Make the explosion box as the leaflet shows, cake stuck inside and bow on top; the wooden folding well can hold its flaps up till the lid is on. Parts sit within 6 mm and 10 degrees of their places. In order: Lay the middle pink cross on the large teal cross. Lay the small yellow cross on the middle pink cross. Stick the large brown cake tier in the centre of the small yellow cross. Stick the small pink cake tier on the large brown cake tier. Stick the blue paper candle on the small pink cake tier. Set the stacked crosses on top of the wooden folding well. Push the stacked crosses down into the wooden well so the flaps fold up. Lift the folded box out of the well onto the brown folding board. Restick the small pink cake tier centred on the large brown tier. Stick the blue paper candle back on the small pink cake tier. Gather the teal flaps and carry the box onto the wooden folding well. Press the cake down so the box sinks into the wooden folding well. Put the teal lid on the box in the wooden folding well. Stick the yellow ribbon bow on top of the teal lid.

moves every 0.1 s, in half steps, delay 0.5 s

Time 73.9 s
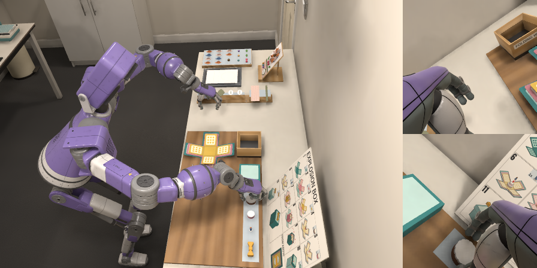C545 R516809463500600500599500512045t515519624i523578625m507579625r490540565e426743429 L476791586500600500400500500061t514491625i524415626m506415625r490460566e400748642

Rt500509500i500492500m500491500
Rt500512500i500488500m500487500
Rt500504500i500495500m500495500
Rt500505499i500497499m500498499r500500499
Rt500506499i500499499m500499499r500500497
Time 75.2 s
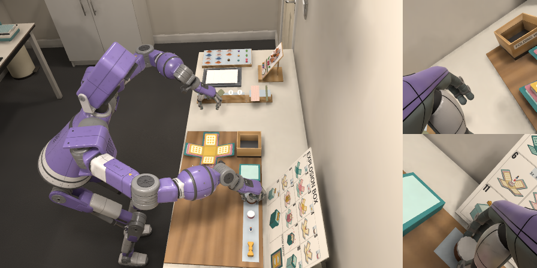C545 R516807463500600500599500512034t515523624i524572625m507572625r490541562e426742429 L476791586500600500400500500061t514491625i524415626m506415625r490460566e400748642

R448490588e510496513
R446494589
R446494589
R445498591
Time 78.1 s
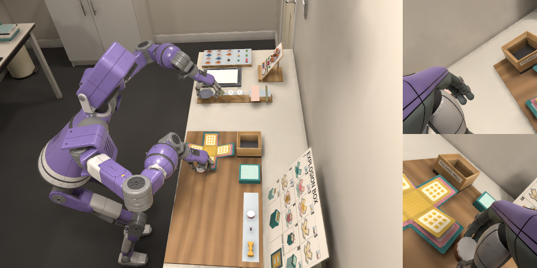C545 R465801499500600500599500513034t515522624i523571625m506571625r490542557e421737423 L476773586500600500400500500061t514491625i524415626m506415625r490460566e402743641

B502506499
B503513499
B505520499
B507526499
B508530498
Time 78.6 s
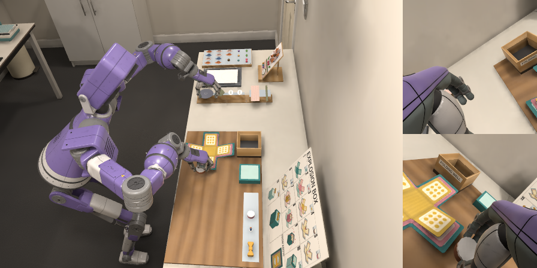C545 R465801499500600500599500513034t515522624i523571626m506571625r490542557e421737423 L476773586500600500400500500061t514491625i524415626m506415625r490460566e402743641

B508533498
L500500500 B509534498
B509534498
B509532499
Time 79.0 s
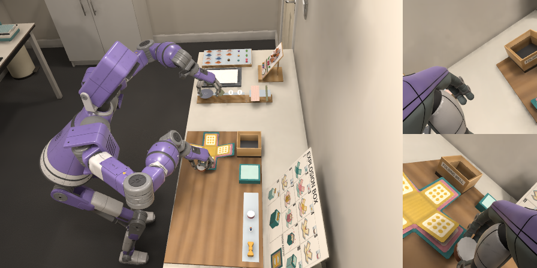C545 R467801504500600500599500512034t515522624i523571626m506571625r490542557e423737431 L477773592500600500400500500061t514491625i524415626m506415625r490460566e404743649

B508529499
B506525499
B505521498
B504515499
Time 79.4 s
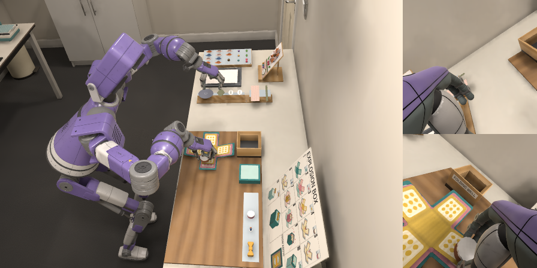C545 R470801518500600500599500512034t515522624i523571626m506571625r490542557e426737445 L481773605500600500400500501061t514491625i524415626m506415625r490460566e409743663

B502507500
hold
hold
hold
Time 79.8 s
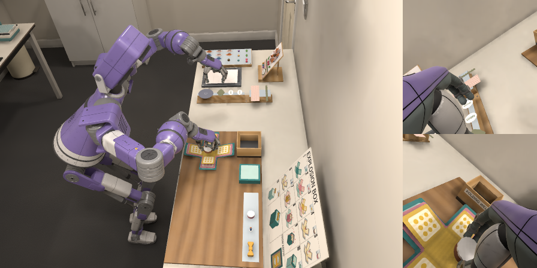C545 R474801530500600500599500511034t515522624i523571626m506571625r490542557e429737456 L485773617500600500400500501061t514491625i524415626m506415625r490460566e412743674

hold
hold
hold
R500502500
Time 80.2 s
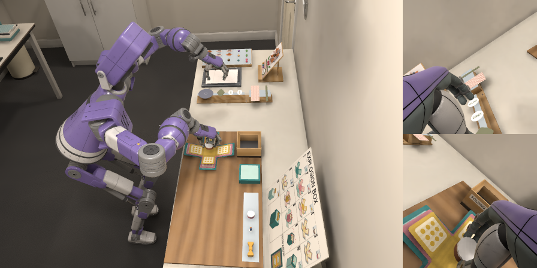C545 R474801532500600500599500511034t515522624i523571626m506571625r490542557e429737458 L486773620500600500400500501061t514491625i524415626m506415625r490460566e413743675

R499510503
R499520503
R499526505
R499530505
R499528505
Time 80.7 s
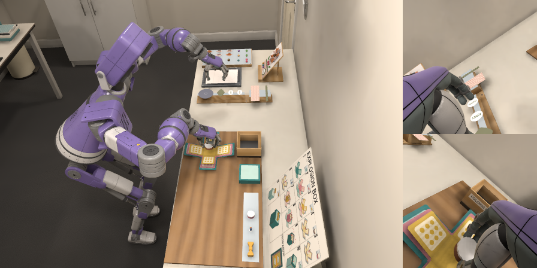C545 R474801532500600500599500511034t515522624i523571626m506571625r490542557e429737458 L486773619500600500400500501061t514491625i524415626m506415625r490460566e413743675

R499522503e506500506
R500516500e504494502
R500512500e503498505
R499510498e502496503
